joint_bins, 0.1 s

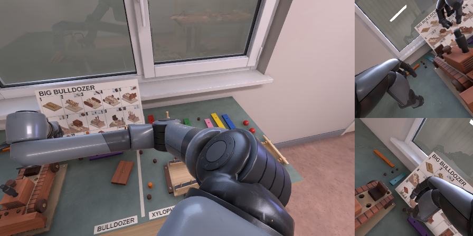R joints 45 35 -45 96 18 -92 78, 664 -151 165, 5 0 -100, 88 -47 5, 24, tips 17 27 123, 25 67 125, 6 67 124, -13 40 66. L joints 40 23 -17 73 57 -53 -28, 742 122 126, 24 -24 -94, -68 65 -34, 35, tips 17 -11 123, 27 -81 125, 6 -44 75, -13 -41 67. Torso joints 674. Base. Head -58 42. Camera 95 -71 636, 39 -63 -67, -85 -53 0

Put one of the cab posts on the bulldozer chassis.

113 143 137 146 135 138 115 63 128 128 128 128 128 128 128 128 128 128 128 128 128 128 128 128 128 128 128 93 128 128 128 128 128 128 128 128 128 128 128 128 128 128 128 128 128 128
